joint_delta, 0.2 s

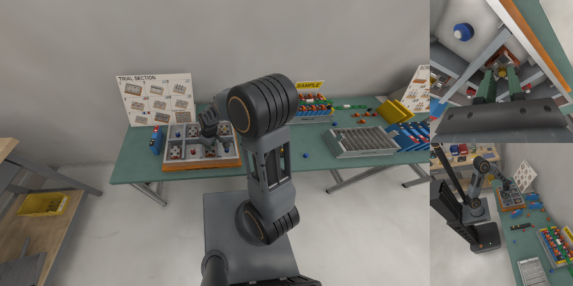R joints -23 24 119 0 38 148, 419 149 104, -1 -1 -100, -82 58 0, 24. Torso joints 522. Base. Head -5 56. Camera 12 161 718, 56 -5 -83, -9 -100 0

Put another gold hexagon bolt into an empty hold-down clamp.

R541459514498528376506 B500500500 E500500
